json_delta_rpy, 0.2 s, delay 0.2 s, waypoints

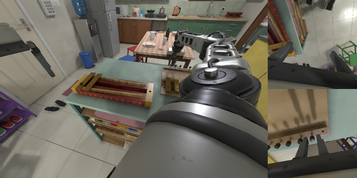R 276 -769 62, 7 -16 -99, 91 41 0, 25. L 428 -21 275, 0 0 -100, 0 100 0, 110. Base. Head -51 44. Camera 92 -63 428, 45 -55 -70, -77 -63 0

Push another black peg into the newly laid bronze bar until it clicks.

{"right": {"position": {"x": 0.0, "y": -0.2, "z": 0.5}, "rotation": {"roll": 0.1, "pitch": 0.0, "yaw": -0.1}, "grip": 0.00}, "left": {"position": {"x": 0.5, "y": -0.5, "z": 0.1}}}
